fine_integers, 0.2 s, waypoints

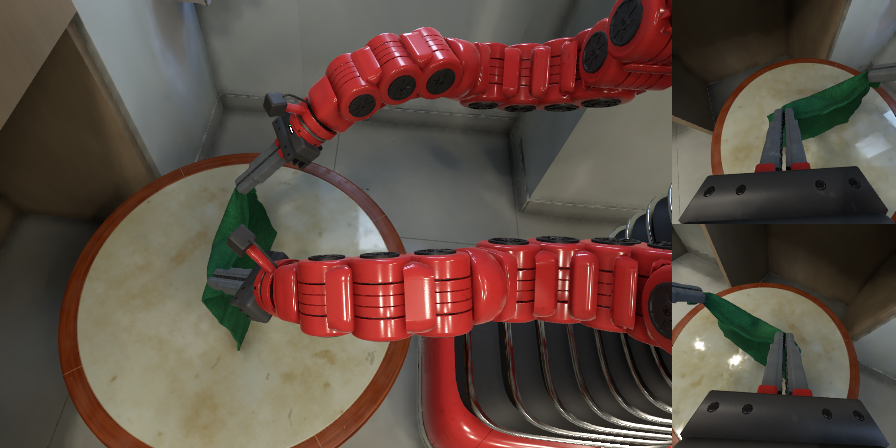R 637 -90 655, 70 32 -64, 42 -91 -1, 3. L 638 79 654, 71 -29 -64, -38 -93 1, 3. Camera 448 337 1264, 5 -52 -86, -99 -11 1
63669,-8983,65486,-26257,-5675,-12267,323,63798,7858,65401,26564,-5142,12347,334

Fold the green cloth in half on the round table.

68339,-9086,61908,-26305,-5588,-12481,224,68376,7868,61848,26703,-5061,12262,268
